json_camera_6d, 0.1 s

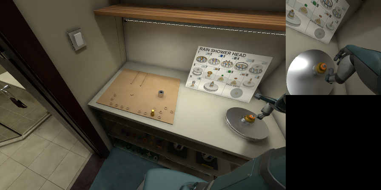R 590 99 559, 0 70 71, 79 -44 43, 19, tips 17 24 106, 17 71 108, 6 43 74. Base. Camera 581, 0 -70 -71
{"arm": {"position": [0.590, 0.099, 0.559], "rotation": [-0.616, -0.563, 0.551, 0.788, -0.440, 0.431], "gripper": 0.019, "thumb": [0.017, 0.024, 0.106], "index": [0.017, 0.071, 0.108], "middle": [0.006, 0.043, 0.074]}, "base": [0.000, 0.000, 0.000]}

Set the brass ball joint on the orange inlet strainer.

{"arm": {"position": [0.590, 0.099, 0.559], "rotation": [-0.616, -0.563, 0.551, 0.788, -0.441, 0.431], "gripper": 0.022, "thumb": [0.017, 0.021, 0.112], "index": [0.016, 0.075, 0.115], "middle": [0.006, 0.043, 0.073]}, "base": [0.000, 0.000, 0.000]}
